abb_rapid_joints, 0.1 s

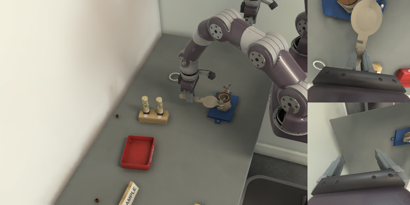R joints 35 9 26 117 0 28 -35, 311 -362 214, 0 0 -100, 0 100 0, 94. L joints -26 55 16 79 1 30 26, 474 -14 70, 0 -1 -100, -1 100 -1, 18. Torso joints 834. Base. Camera 96 1052 1215, 32 -62 -72, -92 -37 -9
T_ROB_R: MoveAbsJ [34.7,9.5,26.3,116.6,0.1,27.7,-34.8], vmax, fine, tool0;
T_ROB_R: g_MoveTo 94.0;
T_ROB_L: MoveAbsJ [-25.9,54.6,15.8,79.1,0.8,30.0,25.5], vmax, fine, tool0;
T_ROB_L: g_MoveTo 17.7;
Set_torso [833.9];
Set_base [0.0,0.0,0.0];

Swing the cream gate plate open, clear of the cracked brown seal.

T_ROB_L: MoveAbsJ [-26.1,54.6,15.8,79.1,-0.4,30.1,27.1], vmax, fine, tool0;
T_ROB_L: g_MoveTo 14.9;
Set_base [-0.1,0.0,0.0];
